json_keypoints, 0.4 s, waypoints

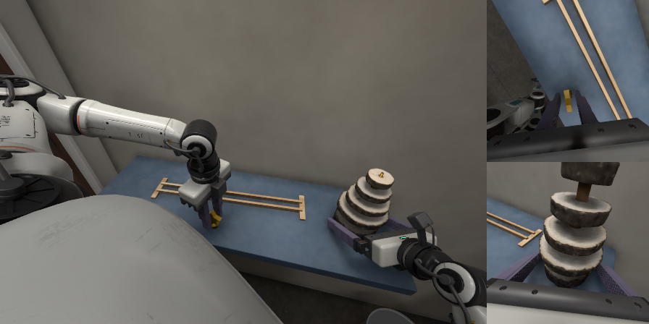R 583 118 21, 44 72 -53, 86 -52 0, 128. L 286 373 31, 0 0 -100, 95 30 0, 36. Base. Head 49 40. Camera 126 64 516, 51 58 -64, 75 -66 0
{"right": {"points": [530.8, 30.9, 84.7, 520.1, 156.0, 20.6, 646.8, 79.6, 21.1]}, "left": {"points": [285.7, 372.8, 151.4, 313.1, 381.4, 31.5, 259.4, 364.5, 31.3]}, "base": [0.0, 0.0, 0.000], "head": [0.851, 0.698]}

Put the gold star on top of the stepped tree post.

{"right": {"points": [530.8, 30.9, 84.2, 538.1, 145.1, 20.2, 628.7, 90.4, 20.5]}, "left": {"points": [285.6, 372.8, 151.6, 297.9, 376.7, 31.7, 274.7, 369.4, 31.6]}, "base": [-0.1, 0.0, 0.000]}
